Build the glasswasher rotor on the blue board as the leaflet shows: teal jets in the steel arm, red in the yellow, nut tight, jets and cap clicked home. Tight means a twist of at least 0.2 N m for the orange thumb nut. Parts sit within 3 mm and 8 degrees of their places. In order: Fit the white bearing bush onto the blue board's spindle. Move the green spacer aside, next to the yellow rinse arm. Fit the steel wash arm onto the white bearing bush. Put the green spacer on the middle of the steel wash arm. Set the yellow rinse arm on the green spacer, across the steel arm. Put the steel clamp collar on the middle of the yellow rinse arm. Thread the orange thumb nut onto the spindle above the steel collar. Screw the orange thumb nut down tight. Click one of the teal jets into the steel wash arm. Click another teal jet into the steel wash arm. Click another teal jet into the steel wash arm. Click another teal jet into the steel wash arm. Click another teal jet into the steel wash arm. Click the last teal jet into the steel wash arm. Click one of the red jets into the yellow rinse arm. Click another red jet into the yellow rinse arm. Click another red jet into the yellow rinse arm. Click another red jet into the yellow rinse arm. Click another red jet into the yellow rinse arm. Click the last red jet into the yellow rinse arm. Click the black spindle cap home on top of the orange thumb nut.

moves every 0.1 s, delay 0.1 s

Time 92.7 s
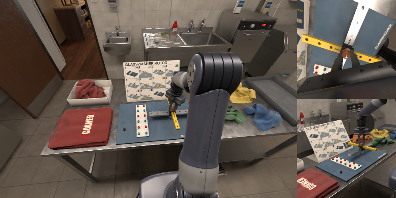C545 R539651377501600499567499426025e535542311 E494545

hold
hold
R501500498501507500500
R501500497501513500500
R501500497500511500500
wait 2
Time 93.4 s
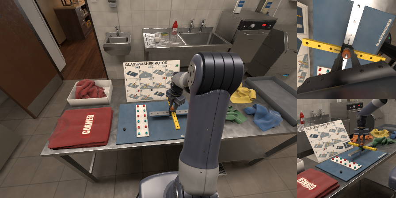C545 R539651377501600500558500419025e535541310 E494545

R502500498500502500515
R502499497500501500509
R501493497
R499485499499500500487
R493477501500496500500
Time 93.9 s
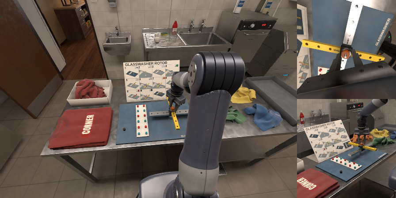C545 R539649377501600500558500418031e535541309 E494545

R484474503500490500500
R469491506500480500500
R457513510500471500500
R451524512500468500500
R452527512500469500500
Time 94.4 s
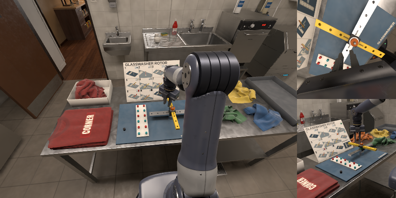C545 R523647381501600500582499443021e528543312 E494545

R454528511500470501500
R455528511500470501500
R461524510500473501500
R469520508500479500500
R477516506501485500500
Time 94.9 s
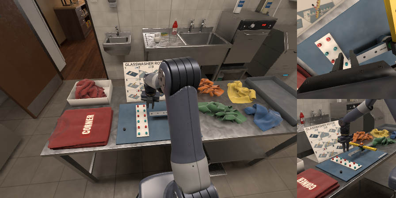C545 R500661387501600499600499494021e516553323 E494545

R483514504501489501500
R490510502500493501500
R495509501500496500500
R498504500
R500501499
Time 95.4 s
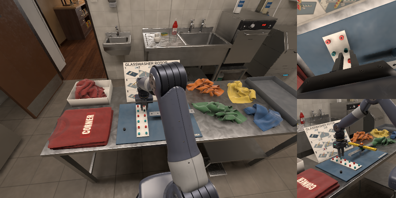C545 R493668389501600500600499510021e513557326 E494545

hold
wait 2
R501499499500499501500
R502499499
R502499500500500500500
hold
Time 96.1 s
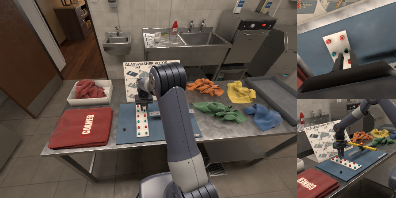C545 R493668389500600500599500511021e513557326 E494545

R501499499
hold
R501500499
R500506501500501500500
R500512502
R500510502
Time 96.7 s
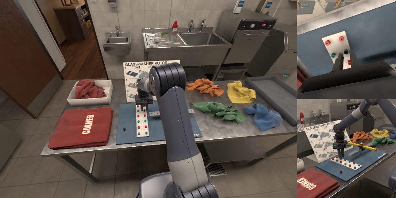C545 R493671390501600500600499509021e512559328 E494545

R501504500501500500478
hold
hold
hold
R501498499
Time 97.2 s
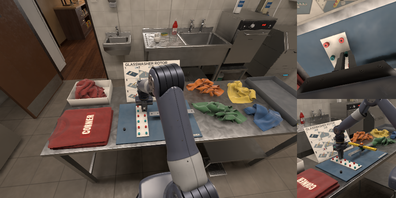C545 R493672390501600500600499509012e512559328 E494545

R501490499
R502481499
R510469498
R522461497
R538465495
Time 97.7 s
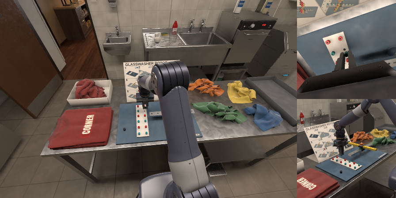C545 R497660390501600501600499509012e516553323 E494545

R550475493
R557483492
R559487492
R560488492
R559489492
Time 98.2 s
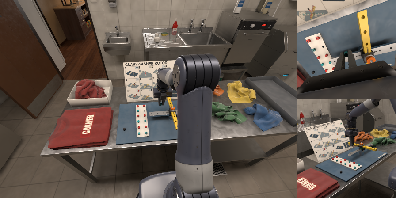C545 R527650385500600500600500509012e530545315 E494545

R561488493
R560489493
R559490493
R559493492
R550503493
